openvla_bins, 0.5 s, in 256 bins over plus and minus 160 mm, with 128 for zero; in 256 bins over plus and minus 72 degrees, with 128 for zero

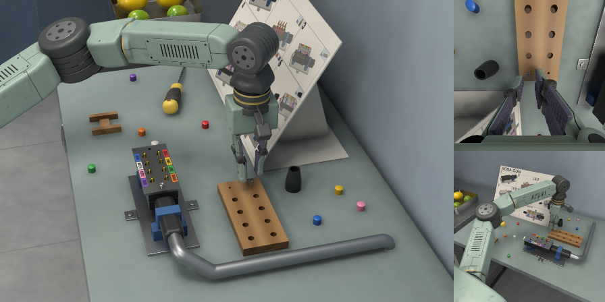R 42 28 1387, 0 80 60, -97 14 -19, 20. Camera 905, 0 -80 -60

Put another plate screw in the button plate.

129 136 134 128 128 128 43
